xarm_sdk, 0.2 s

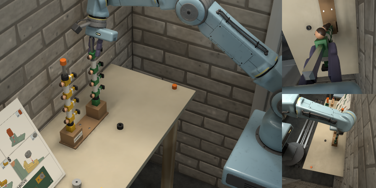R 724 97 278, 0 36 -93, 100 2 1, 17. Camera -48 1194 1150, 37 -69 -62, -88 -47 1
arm.set_servo_cartesian([723.8, 97.3, 278.2, 179.6, -21.2, 91.1])
arm.set_gripper_position(200)

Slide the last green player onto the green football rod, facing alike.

arm.set_servo_cartesian([723.8, 97.2, 269.2, 179.5, -21.1, 91.2])
arm.set_gripper_position(320)
